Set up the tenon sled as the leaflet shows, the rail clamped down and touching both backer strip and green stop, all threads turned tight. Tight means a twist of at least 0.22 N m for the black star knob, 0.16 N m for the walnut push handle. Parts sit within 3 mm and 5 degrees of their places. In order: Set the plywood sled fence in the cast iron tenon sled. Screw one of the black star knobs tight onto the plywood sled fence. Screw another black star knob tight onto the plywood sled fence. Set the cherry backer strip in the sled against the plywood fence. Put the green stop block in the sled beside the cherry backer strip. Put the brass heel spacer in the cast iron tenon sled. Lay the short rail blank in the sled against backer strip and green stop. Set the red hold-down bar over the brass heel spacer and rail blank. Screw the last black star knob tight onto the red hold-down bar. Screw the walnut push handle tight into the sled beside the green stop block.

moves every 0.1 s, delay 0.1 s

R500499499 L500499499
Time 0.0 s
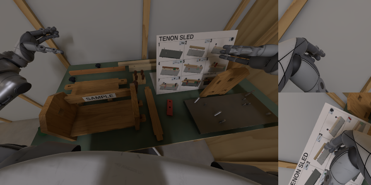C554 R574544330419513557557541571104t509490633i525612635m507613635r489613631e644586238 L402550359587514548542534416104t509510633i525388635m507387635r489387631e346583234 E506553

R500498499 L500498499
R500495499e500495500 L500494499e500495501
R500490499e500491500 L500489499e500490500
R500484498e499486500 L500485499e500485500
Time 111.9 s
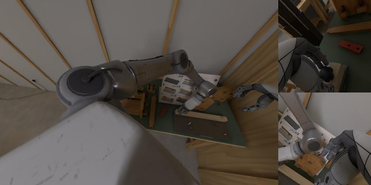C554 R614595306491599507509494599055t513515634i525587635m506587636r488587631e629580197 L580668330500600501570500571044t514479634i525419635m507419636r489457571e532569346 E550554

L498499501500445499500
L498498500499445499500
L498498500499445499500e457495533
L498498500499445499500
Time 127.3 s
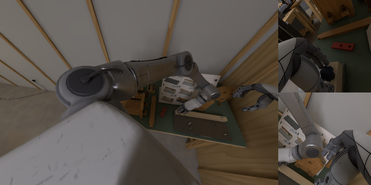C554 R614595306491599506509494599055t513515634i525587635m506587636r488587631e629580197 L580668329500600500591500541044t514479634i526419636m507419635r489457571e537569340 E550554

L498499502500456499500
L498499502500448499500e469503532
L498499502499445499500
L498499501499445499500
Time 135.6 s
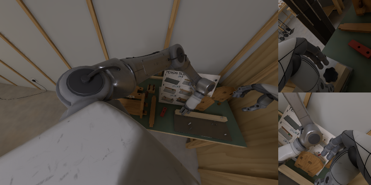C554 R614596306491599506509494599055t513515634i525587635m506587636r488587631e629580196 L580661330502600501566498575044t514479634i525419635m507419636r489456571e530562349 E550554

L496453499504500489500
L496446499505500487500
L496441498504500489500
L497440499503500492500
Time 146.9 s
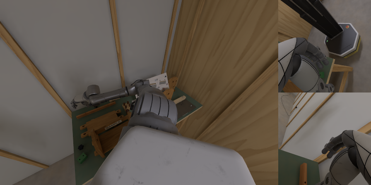C542 R378652378477596514403478490068t511507634i526593636m507591635r489544571e501597374 L366615244473595518405471510044t514479634i525419635m507419636r489456571e379521170 E425542

R506528554492507489500t501506500i500496500m500495500
R506527554492508488500t501505500i500496500m500495500
R505526544493507489500t501504500i500495500m500496500
R504526532495505492500t501504500i500495500m500497500
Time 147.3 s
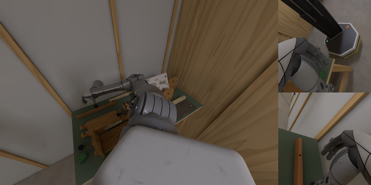C542 R381664399492600505400492501058t512513634i526589636m507585635r489544571e492591376 L366615244473595518405471510044t514479634i525419635m507419636r489456571e379521169 E425542

R503522517498502495500t501504500i500495500
R502516505500501498500t501504500
R501509499t500503500i500498500m500498500
Rt501511499i499494499m500494499r500500498
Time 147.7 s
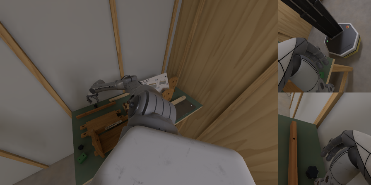C542 R382675408500600500400500506049t513518634i526583636m507582635r489544571e482593372 L366615244473595518405471510044t514479634i525419635m507419636r489456571e380521169 E425542

Rt500501500i500499500m500501500r500499500
Ri500501500m500502500r500500501
Rr500500501
hold
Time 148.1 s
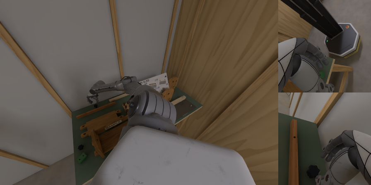C542 R382675408500600500400500506045t514520634i525581635m507582635r489543572e482593372 L366615244473595518405471510044t514479634i525419635m507419636r489456571e379521169 E425542

R501498497
R501497496
R501497496
hold
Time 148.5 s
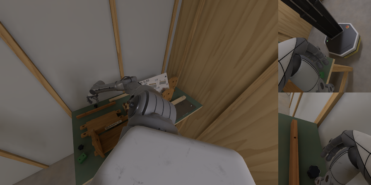C542 R382675407500600500400500506047t513519634i525582635m507582635r489543571e483593373 L366615244473595518405471510044t514479634i525419635m507419636r489456571e380521169 E425542

hold
R501499499t500501500
R500505499
R500512500
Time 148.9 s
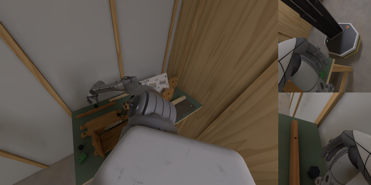C542 R382676408500600500400500506046t513520634i525582635m507582635r489543571e482594372 L366615244473595518405471510044t514479634i525419635m507419636r489456571e379521169 E425542

R500519500i500499500m500499500
R500523500t500501500
R500521499t500505500i500498500m500498500r500500499
R501515499t500501500i500499500m500499500r499500500
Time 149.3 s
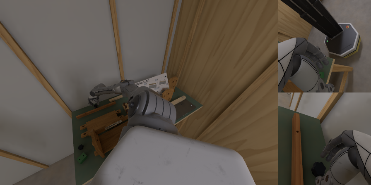C542 R382685408500600500400500506044t514521634i525581635m507581635r489543571e477599368 L366615244473595518405471510044t514479634i525419635m507419636r489456571e380521169 E425542

R501507499r499500500
Rr500500501
Rr501500500
R502498498
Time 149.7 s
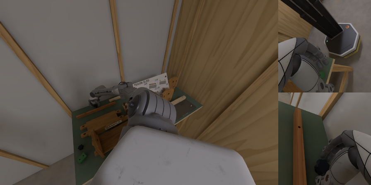C542 R382688408500600500400500506043t514521634i525581635m507580635r489543572e475600367 L366615244473595518405471510044t514479634i525419635m507419636r489456571e380521169 E425542

hold
Rt500502500i500498500m500498500
Rt501505500i500495500m500495500
Rt501508500i500491500m500492500
Rt502510500i500490500m500490500
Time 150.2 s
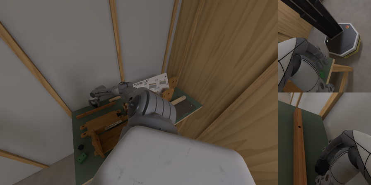C542 R382688408500600500400500506037t514524634i525577635m507577635r490543571e475600367 L366615244473595518405471510044t514479634i525419635m507419636r489456571e380521169 E425542

Rt500502500i500498500m500499500
Rt501515496i499494498m500494498r500500498
Rt503531489i498486495m499488494r500500497
Rt505540483i497480493m499481492r500500497
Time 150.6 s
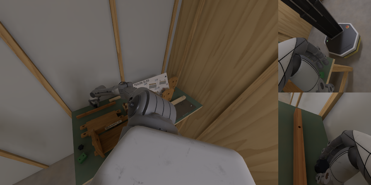C542 R382688408500600500400500506029t515528634i526574635m507573635r490543570e475600367 L366615244473595518405471510044t514479634i525419635m507419636r489456571e380521169 E425542

Rt504537484m499482492r500500497
Rt504538483i497477492m500480491r500500497
Rt504538483r500500497
Rt504538483r500500497
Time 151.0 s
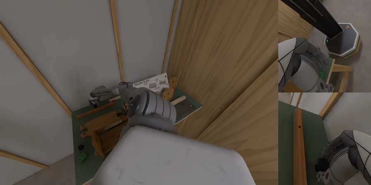C542 R382688408500600500400500506027t515530634i525574635m507573635r490543566e475600367 L366615244473595518405471510044t514479634i525419635m507419636r489456571e380521169 E425542

Rt504538483r500501497
R501497498t504538483r500501497
R501491498500499500500t504538483
R502485498t504538483r499501498
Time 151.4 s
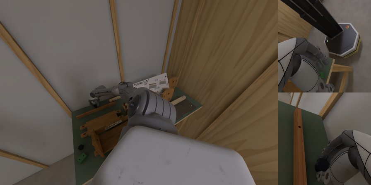C542 R382688408500600500400500506027t515530634i525573635m508573635r490544563e476600367 L366615244473595518405471510044t514479634i525419635m507419636r489456571e380521169 E425542

R508476495501495501500t504538483
R515470491502490502500t504538483r500501499
R527468487505481503500t504538484m498480492r500502499
R537469482507473503500t504538484
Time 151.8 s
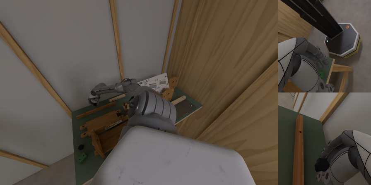C542 R386678406498600503400498495027t515530634i525573635m508573635r489546561e489594374 L367615244473595518405471510044t514479634i525419635m507419636r489456571e380521169 E425542

R544466478508468503500t504538483e545471517
R548464476509465503500t504538483e544466515
R550465476510465502500t503538483e542464511
R552467478510466500500t503538483
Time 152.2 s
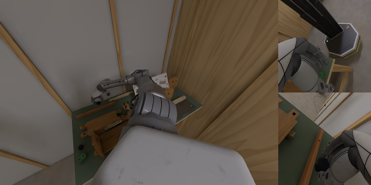C542 R401665399490599514411497455026t515530634i525573635m506572635r489547560e504583379 L366615244473595518405471510044t514479634i525419635m507419636r489456571e379521169 E425542

R554471481509469498500t503538483
R556475483508472496500t503538483
R559479486507476494500t503538483
R561482489505479493500t503538483e521450498 Le499503503
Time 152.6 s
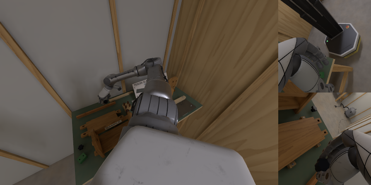C542 R426652391483596524443510418026t515530634i525574635m506572635r489547560e524559382 L366615244473595518405471510044t514479634i525419635m507419636r489456571e379521169 E425542

R562486492504482493500t503538483e515446495
R563488495503485493500t503538483
R563491497502487492500t503538483
R563493497501488491500t502538483
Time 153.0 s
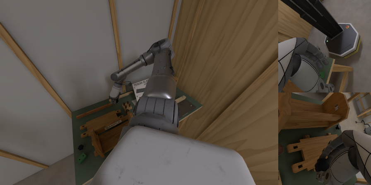C542 R452647388486595527466520408026t515530634i525574635m506572635r489547560e527533378 L366615244473595518405471510044t514479634i525419635m507419636r489456571e379522169 E425542

R563494498501489491500t502538483
R563495498501490492500t502538483
R564496499500491492500t502538483
R564497500500491492500t502538483
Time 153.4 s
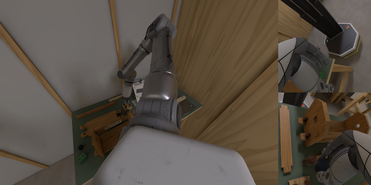C542 R475646388491596527481525405026t515530634i525574635m506572635r489547560e521518374 L366615244473595518405471510044t514479634i525419635m507419636r489456571e379522170 E425542

R564499501500492492500t502538484
R564502502500494492500t502538484e505495497
R564504503500495493500t502538483e510501499
R564506504500496493500t502538483e510505501
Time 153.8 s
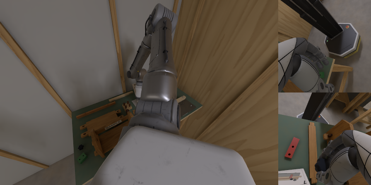C542 R502646389498596527495527404026t515530634i525573635m506572635r489547560e520511372 L366615244473595518405471510044t514479634i525419635m507419636r489456571e379522170 E425542

R563508505500497493500t501538483e510508502
R562510506501498494500t501538484e510512504
R562512507501499495500t501538484
R560513507501500495500t501538484
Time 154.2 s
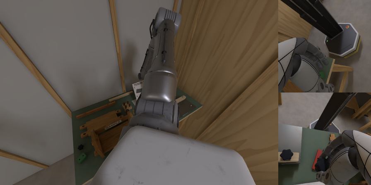C542 R532650392506596527502527404026t515530634i525573635m506572635r489547560e525515373 L366615244473595518405471510044t514479634i525419635m507419636r489456571e379522169 E425542

R553512506501501495500t501538484
R544510505501500496500t501538484
R531506504500500497500t501538484
R519503502t501538484
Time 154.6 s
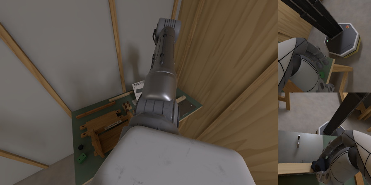C542 R552655395511596527503527404026t515530634i525573635m506572635r489547560e528522375 L366615244473595518405471510044t514479634i525419635m507419636r489456571e379522169 E425542

R509501500t501538484
R504499499501500499500t500538484
Rt500538484
Rt500538484
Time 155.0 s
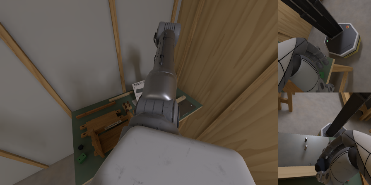C542 R556656395512595527503527404026t515530634i525573635m506572635r489547560e529523375 L366615244473595518405471510044t514479634i525419635m507419636r489456571e379522169 E425542

Rt500538484
Rt500538484
R501500499t500538484
R501500500t500538484
Rt500538484
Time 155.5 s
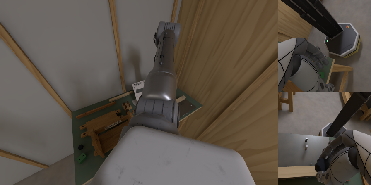C542 R556656395513595528503527404026t515530634i525573635m506572635r489547560e529523375 L366615244473595518405471510044t514479634i525419635m507419636r489456571e379522169 E425542

Rt499538484
Rt499538484
Rt499538484
Rt499538484 B498498500
Rt499538484 B492492500
Rt499538484 B483483501
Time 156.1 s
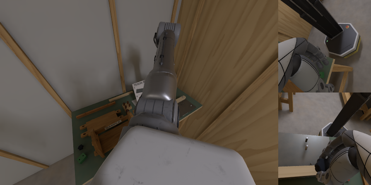C542 R556656396513595528503528404026t515530634i525573635m506572635r489547560e530523376 L366615244473595518405471510044t514479634i525419635m507419636r489456571e380522170 E425542

Rt499538484 B475473501
Rt499538484 B467466501
Rt499538484 B461460501
Rt498538484 B457456501
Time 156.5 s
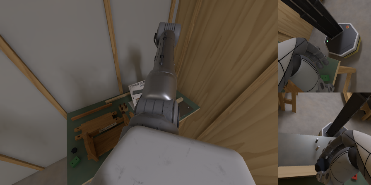C542 R557656396513595528503528404026t515530634i525573635m506572635r489547560e530523376 L367615245473595518405471510044t514479634i525419635m507419636r489456571e380521170 E425542

Rt498538484 B455453501
Rt498538484 B455453501
Rt498538484 B457455501
Rt498538484 B461459500
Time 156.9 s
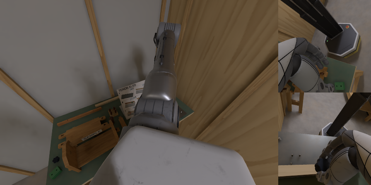C542 R556656396513595528503527404026t515530634i525573635m506572635r489547560e531523377 L366615244473595518405471510044t514479634i525419635m507419636r489456571e381522171 E425542

Rt498538484 B465464500
Rt498538484 B472471501
Rt498538484 B480480501
Rt498538484 B489489500
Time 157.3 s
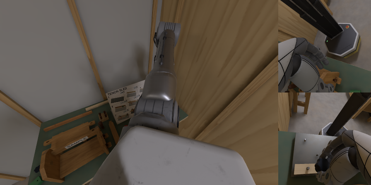C542 R554657395512595527503527404026t515530634i525573635m506572635r489547560e528523374 L365614244473595518405471510044t514479634i525419635m507419636r489456571e378522169 E425542

Rt497538484
Rt497538484
Rt497538484
Rt497538484
